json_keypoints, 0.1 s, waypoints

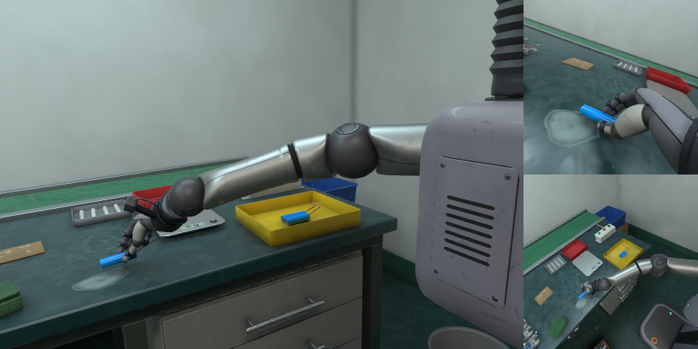R 602 299 34, 11 56 -82, 99 -4 11, 13, tips 13 27 104, 20 52 105, 5 52 106, -9 36 48. Camera -133 370 343, 86 -45 -23, -47 -88 -5
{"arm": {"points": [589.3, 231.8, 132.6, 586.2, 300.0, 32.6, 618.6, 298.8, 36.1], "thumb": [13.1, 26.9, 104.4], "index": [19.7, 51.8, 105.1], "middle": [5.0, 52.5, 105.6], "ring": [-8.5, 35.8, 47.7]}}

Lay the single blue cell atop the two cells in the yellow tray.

{"arm": {"points": [596.2, 159.9, 182.6, 598.8, 228.0, 83.2, 619.6, 227.2, 85.4], "thumb": [13.7, 38.1, 101.4], "index": [19.0, 48.2, 104.2], "middle": [4.7, 46.1, 103.2], "ring": [-8.5, 34.0, 49.2]}}
